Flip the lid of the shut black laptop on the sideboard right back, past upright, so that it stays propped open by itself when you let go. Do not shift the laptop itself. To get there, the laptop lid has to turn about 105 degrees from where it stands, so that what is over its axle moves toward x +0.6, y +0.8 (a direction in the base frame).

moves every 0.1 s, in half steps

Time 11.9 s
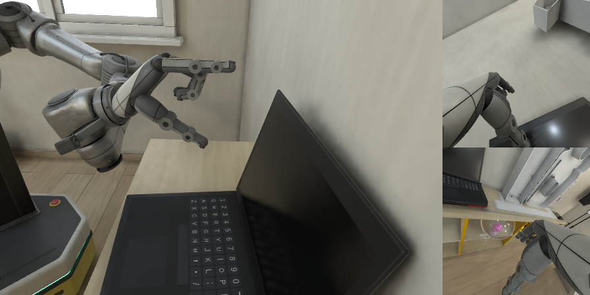C531 R367559294500600500571500429104t509490633i525612635m507613635r489613631e263524299 L500536342594528481471596496073t509510633i516389635m507453580r489456571e437557438

L496498501
hold
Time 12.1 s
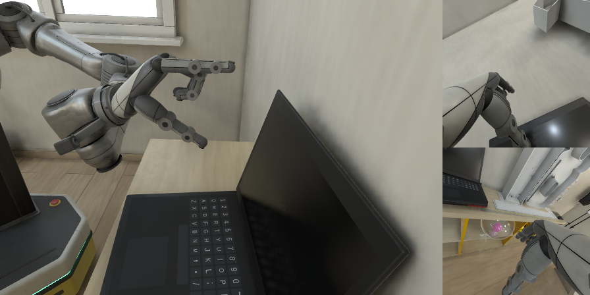C531 R367559294500600500571500429104t509490633i525612635m507613635r489613631e263524299 L500536341594528481471596496073t509510633i516389635m507453580r489456571e436557438

hold
hold
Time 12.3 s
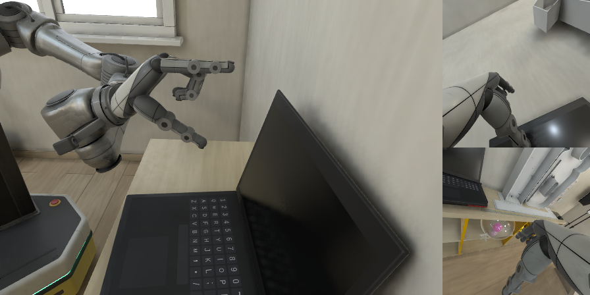C531 R367559294500600500571500429104t509490633i525612635m507613635r489613631e263524299 L500536341594528481471596496073t509510633i516389635m507453580r489456571e436557437

hold
hold
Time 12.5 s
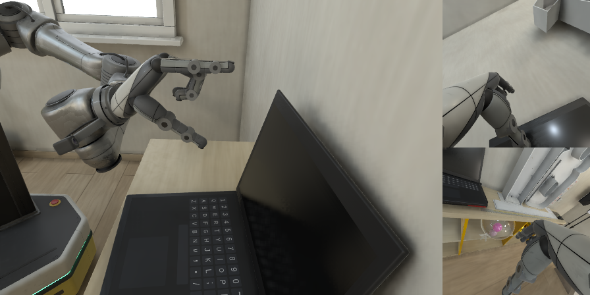C531 R367559294500600500571500429104t509490633i525612635m507613635r489613631e263524299 L500536341594528481471596496073t509510633i516389635m507453580r489456571e436557437

hold
hold
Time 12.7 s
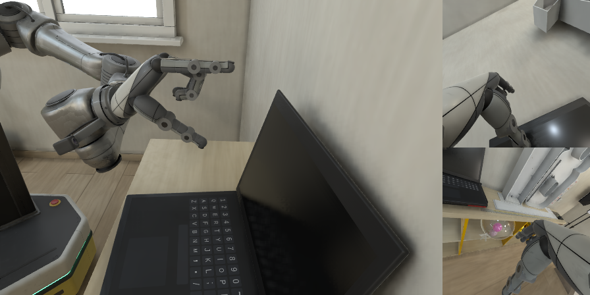C531 R367559294500600500571500429104t509490633i525612635m507613635r489613631e263524299 L500536341594528481471596496073t509510633i516389635m507453580r489456571e436557437

hold
hold
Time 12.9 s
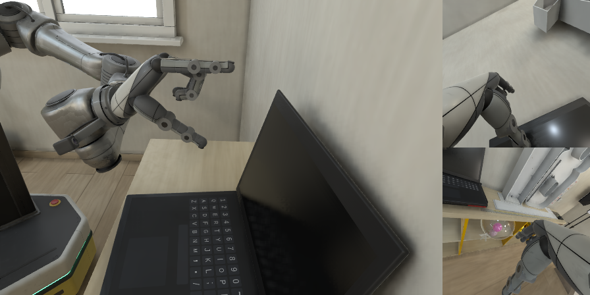C531 R367559294500600500571500429104t509490633i525612635m507613635r489613631e263524299 L500536341594528481471596496073t509510633i516389635m507453580r489456571e436557437

done
